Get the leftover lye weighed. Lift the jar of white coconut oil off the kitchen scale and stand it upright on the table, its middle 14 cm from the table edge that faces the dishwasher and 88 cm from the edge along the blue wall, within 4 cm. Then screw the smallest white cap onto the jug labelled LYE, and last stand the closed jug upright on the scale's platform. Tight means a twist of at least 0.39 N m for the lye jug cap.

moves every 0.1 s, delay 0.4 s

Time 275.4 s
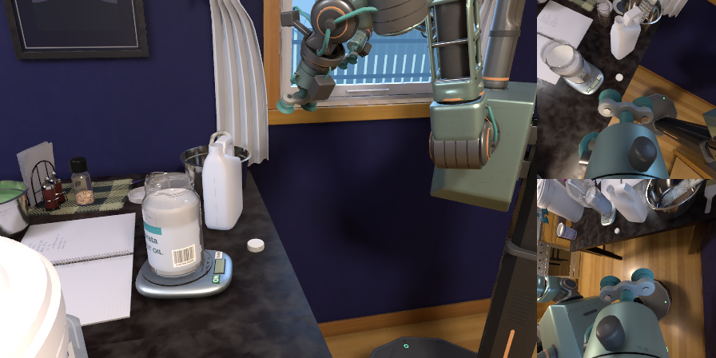C521 R557527554459572443457540581040e649501617 L512533425472581552589502545040e576471441

hold
R500497500 L500497500
R500491500e500491500 L500491500e500491500
R500482500e500482500 L500482500e500482500
R501476500e500477500 L501475500e501477499
R501475500e500477499 L501474500e502478499
R500476500e500477499 L500476500e501478499
R500477500e500478499 L500478500e500478499
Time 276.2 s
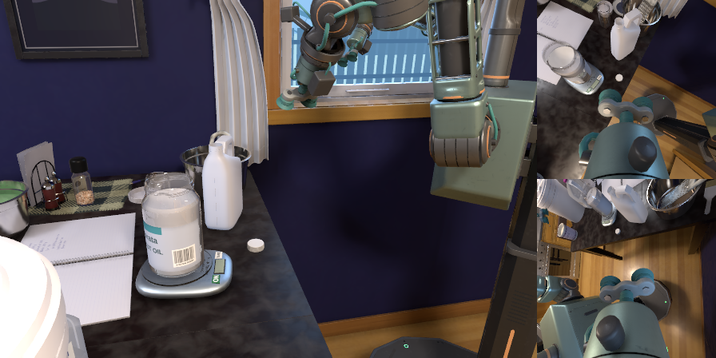C521 R557524554459572443457540581040e649499616 L512530425472581552589501545040e576470441

R500482500e500480501 L500482500e498480501
R500489500e500485502 L500489500e496483502
hold
hold
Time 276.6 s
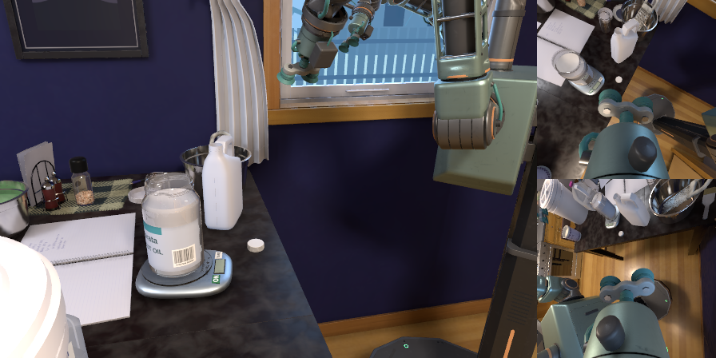C521 R557513554459572444457540581040e649489616 L512519425472581552589502545040e577460440

hold
hold
hold
L497507499498500504500e500499505
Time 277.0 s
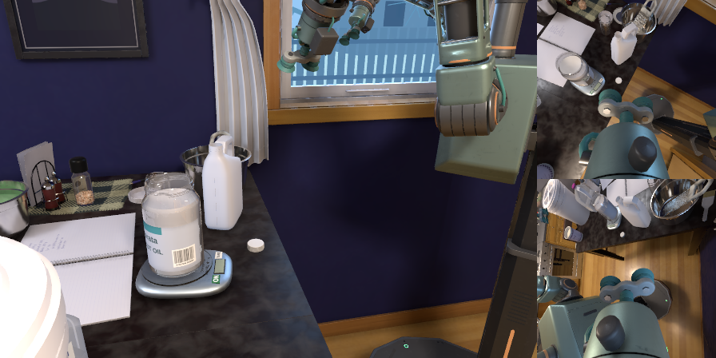C521 R557509554459572444457540581040e649483617 L512516425472581552589502545040e576453441

L493516499496500509500e499500511
L488526500494500514500e492502519
L484534500491500518500e483505524
L480542499489500522500e475508522
L478547498488500525500e470512513
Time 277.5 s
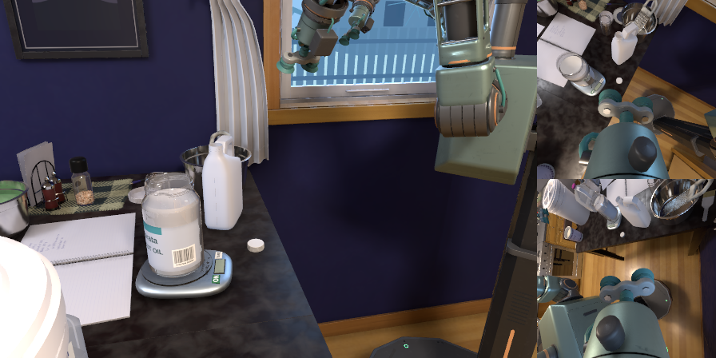C521 R557509554459572444457540581040e649483617 L512517425471581551589504545040e576453442

L478550497487500526500e466515500
L478550497487500527500e462518484
L477550497487500527500e457523466
L477550497487500527500e454532446
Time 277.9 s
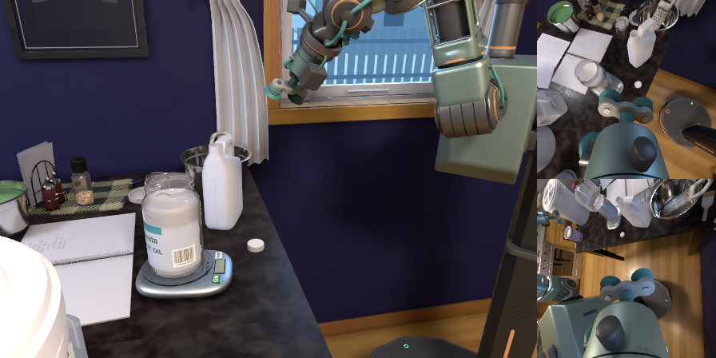C521 R557509554459572444457540581040e649483617 L505531425451576542585531542040e569456450

L477550498488500527500e455545426
L478547498489500526500e462561410
L480544498489500524500e474575405
L481541497490500523500
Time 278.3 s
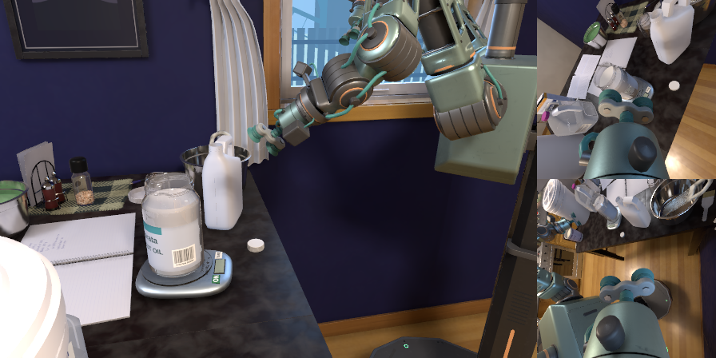C521 R557509554459572443457540581040e649483617 L495552424425559530566568532040e553463444

L482537497491500522500e504597414
L483535498492500521500e516601428
L485531500493500519500e518590449
L488522499494500515500
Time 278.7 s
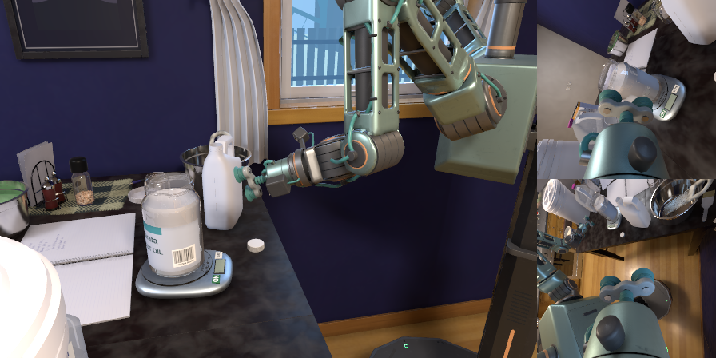C521 R557509554459572443457540581040e649483617 L486573423408532521536592516040e537487409

L493514499496500510500
L497506500
hold
hold
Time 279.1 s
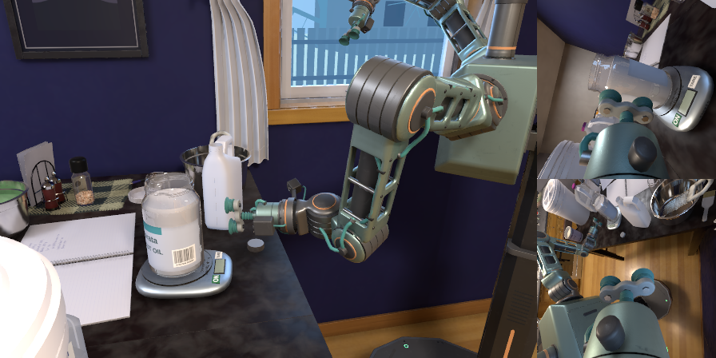C521 R557509554459572444457540581040e649483617 L479589422402508519509600504040e541526380

L500499500
hold
L499500500500500500460
L494500501
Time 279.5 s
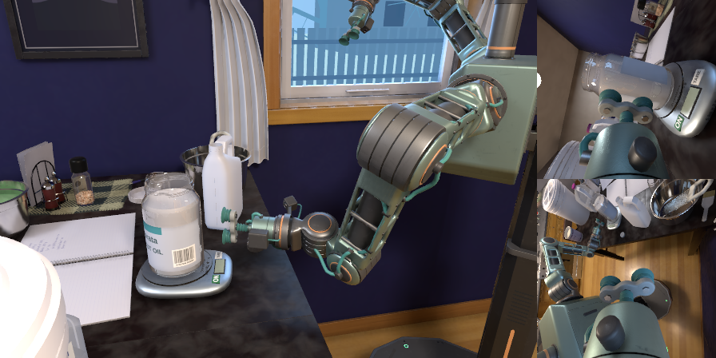C521 R557509554459572444457540581040e649483617 L477593422402500519500600500040e544538376

L488500501
L481501501
L477502501
L479502501
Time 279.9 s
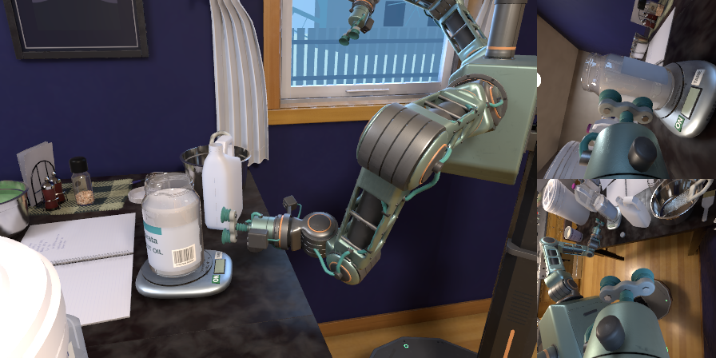C521 R557509554459572444457540581040e649483617 L476593422402500519500600500040e544537376

L485501501
L490499501e497500502
L494499501e497498503
L497500501e498499502
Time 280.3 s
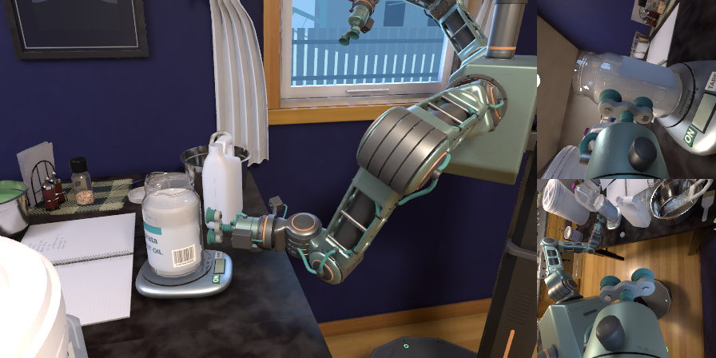C521 R557509554459572444457540581040e649483617 L468593422402500519500600500000e544539376

hold
hold
hold
L498498500500500502500
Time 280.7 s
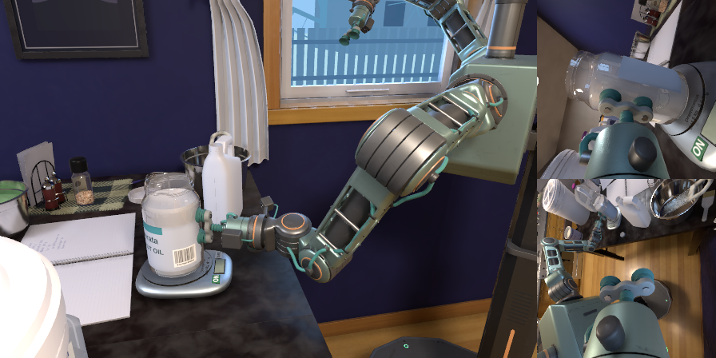C521 R558509554459572443457540581040e649483617 L464593423402500519500600500000e544540376

L498495500501500504500
L498490500501500508500
L499485500502500511500
L501484500502499512500
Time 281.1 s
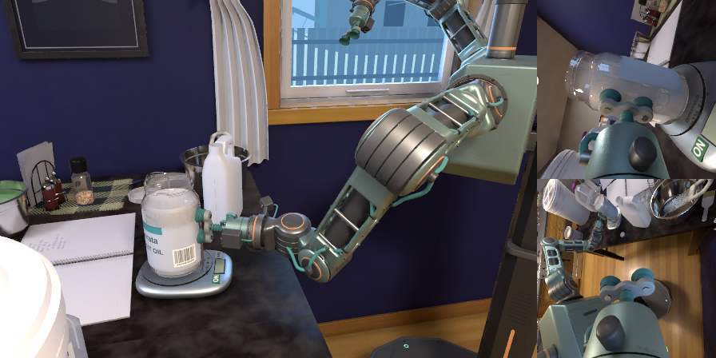C521 R557509554459572443457540581040e649483617 L464593423402500519500600500000e544539376

L502484500502499512500e513528493
L502484500502500510500e512523494
L501487499502500509500e511519495
L501492499e509516496
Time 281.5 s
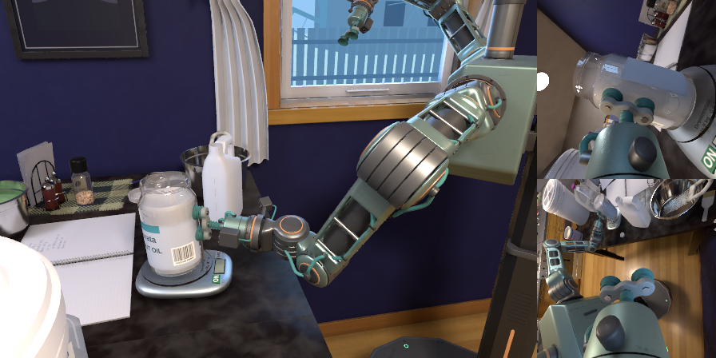C521 R556509554460572444457540581040e649483617 L463590423402491519491600502000e545543375

L500493500501500505500e507512497
L501495500500501505500e505509498
Le505509498
L502495501501500504500
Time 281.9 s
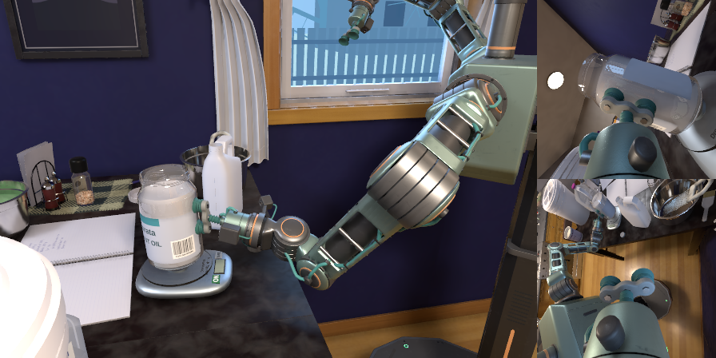C521 R557509554460572444457540581040e649483617 L464587422403481518482598504000e549550373

hold
L501496500
L502496499
L506496494500498504500
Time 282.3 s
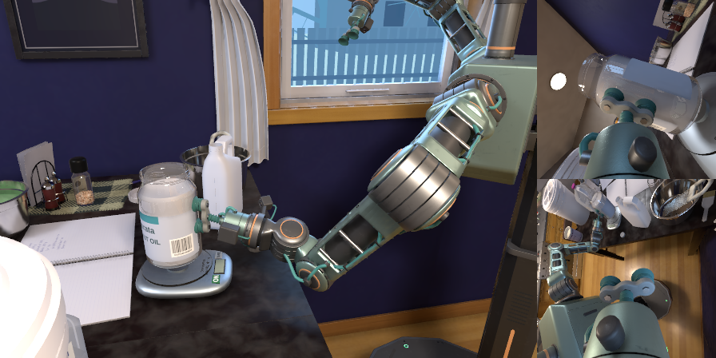C521 R557509554460572444457540581040e649483617 L463586422404480519480598504000e549551373

L511496488500496504500
L513496486500495503500
L512497488501496503500
L511497489501497504500e511509493
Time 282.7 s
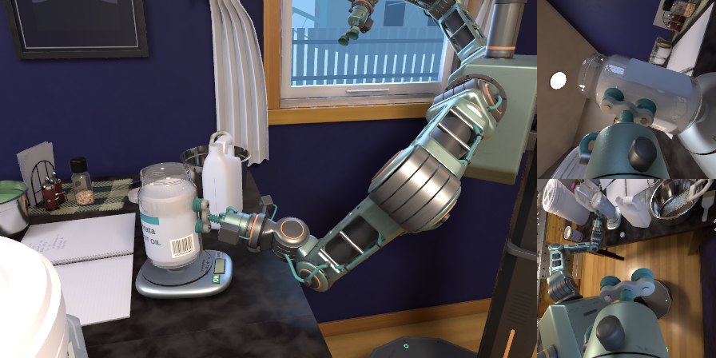C521 R557509554460572444457540581040e649483617 L464586422404480518480598504000e549551373

L511496488500496504500e517513490
L512495485500495504500e520511488
L520494476500493504500e534516482
L531494465500489504500e555525475
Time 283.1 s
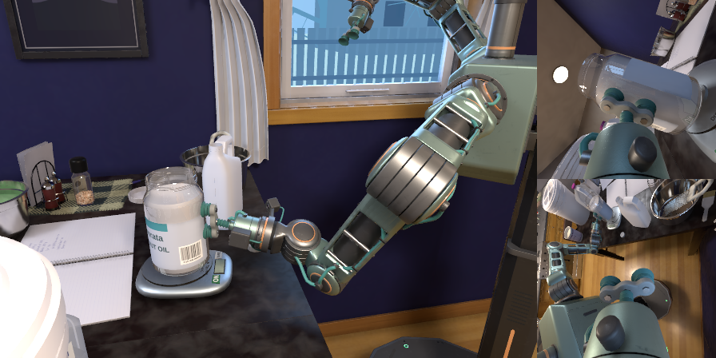C521 R557509554460572444457540581040e649483617 L469587417403480512480598503000e548548373

L538494456500486504500e570529474
L539494456500486505500e571531482
L537497458500487504500e571532491
L535500461500487504500e569532498
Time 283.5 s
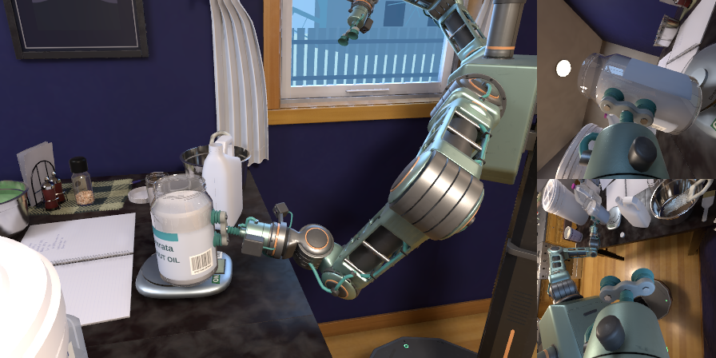C521 R556509554460572443457540581040e649483617 L475588410402481503481598501000e556552369

L529508468500489504500e558534506
L522518476499492504500e537531510
L512523487499495503500
L504522495
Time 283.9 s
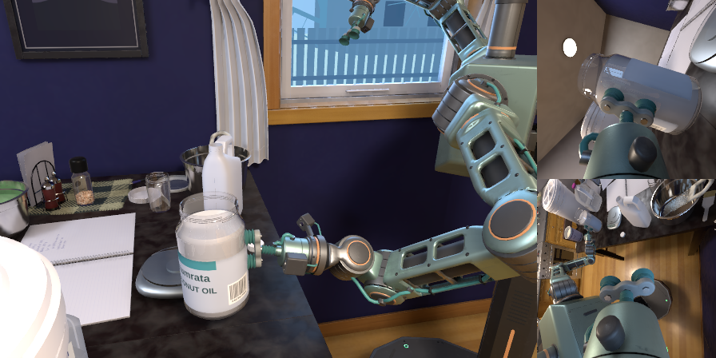C521 R557509554460572444457540581040e649483617 L492588391403480483481598497000e586563361

L499516500
L499509501499500502500
L500502501500500500500
L501500500501500496500
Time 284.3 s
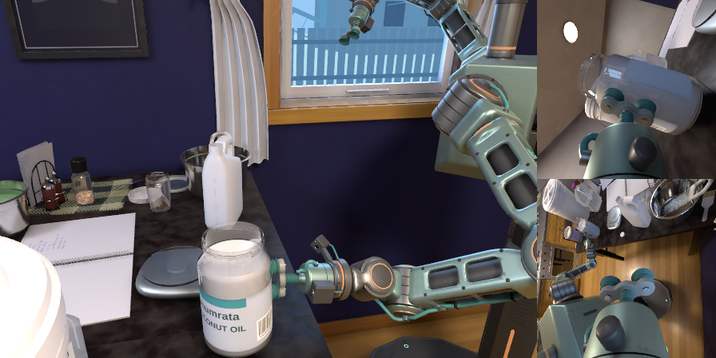C521 R557509554459572444457540581040e649483617 L500597382406480472480598495000e603575364

L501502500502500491500
L502504501503500488500
L502504501503500488500
L501505500502501489530
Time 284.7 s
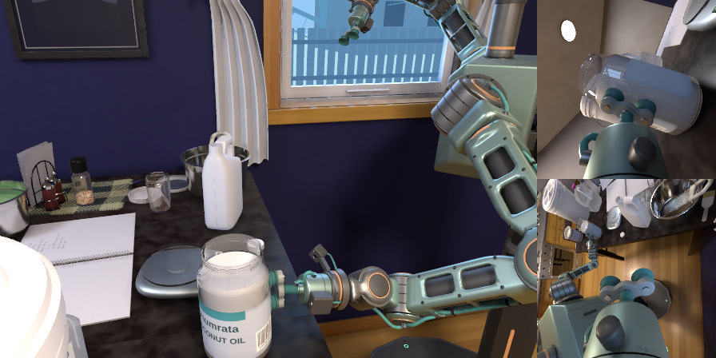C521 R557509554459572444457540581040e649483617 L499601382406481472481598496000e603578365

L501504500501501492500
hold
hold
hold
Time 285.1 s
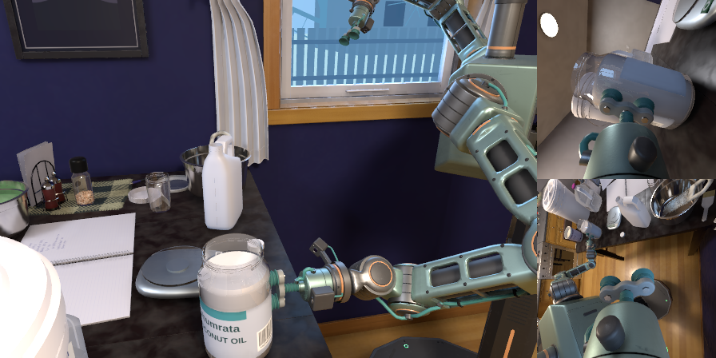C521 R557509554459572443457540581040e649483617 L500601383404494472494600499000e602572363

hold
L500500500
hold
hold
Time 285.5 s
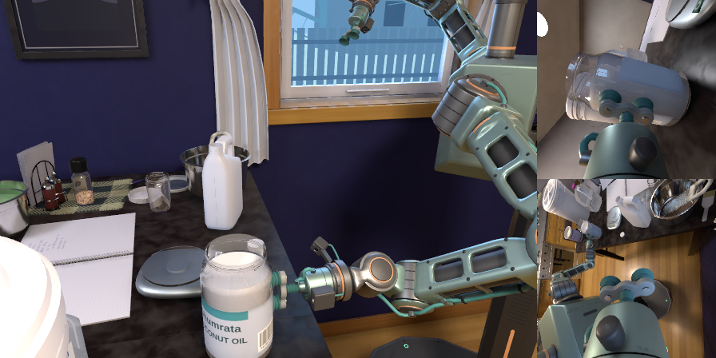C521 R557509554459572444457540581040e649483617 L500602382404499473499600500040e602568361

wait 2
L507499504500500499500
L512498510499501497500
L508496522498505491500
L500493533496508485500
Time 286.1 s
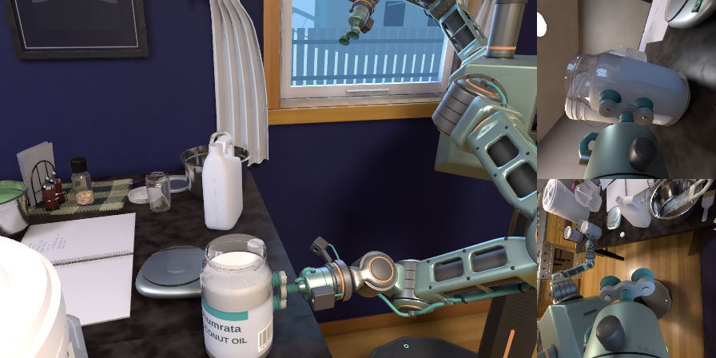C521 R557509554459572444457540581040e649483617 L500602383404500473500600500040e602567361

L493492541495510480500
L488493545494512478500e468455493
L488496543495512478500e469454496
L490498539495510480500e472457500
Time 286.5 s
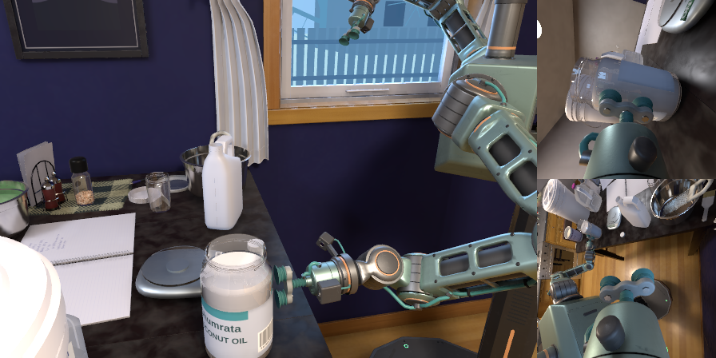C521 R557509554459572444457540581040e649483617 L503602387403505475506600498040e603564360

L493499534495510482500e472456503
L494503531496510483500e471462506
L494503529496509483500
L494505527495509482500
